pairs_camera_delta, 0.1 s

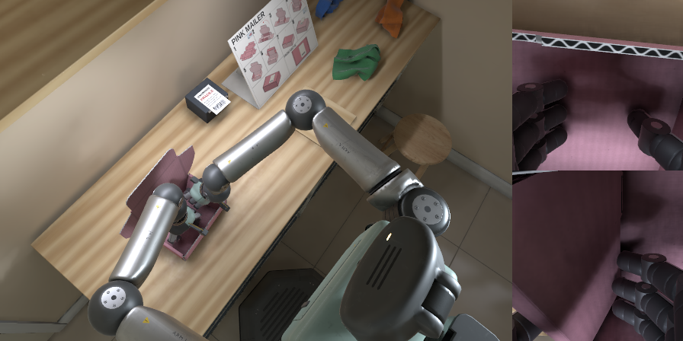R -197 65 1211, -38 6 93, -57 77 -28, 32, tips 0 -30 144, 23 24 146, 0 20 146, -23 19 146. L -234 191 1171, -5 39 92, -52 78 -36, 50, tips 0 35 145, 23 -33 147, 0 -34 147, -23 -33 147. Base. Camera 1999, 5 -40 -91

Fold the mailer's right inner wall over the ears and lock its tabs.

R: position x=-1 y=+0 z=+1 rotation rx=-0.1 ry=+0.2 rz=+0.0 grip=-17 thumb thumb_x=+0 thumb_y=+8 thumb_z=-2 index index_x=+0 index_y=-4 index_z=+0 middle middle_x=+0 middle_y=-3 middle_z=+0 ring ring_x=+0 ring_y=-3 ring_z=-1 | L: position x=+0 y=+5 z=+8 rotation rx=+0.1 ry=+0.5 rz=-0.1 grip=-15 thumb thumb_x=+0 thumb_y=-4 thumb_z=+1 index index_x=+0 index_y=+0 index_z=+0 middle middle_x=+0 middle_y=+3 middle_z=+0 ring ring_x=+0 ring_y=+1 ring_z=+0 | base forward=+0 left=+0 turn_left=+0.0
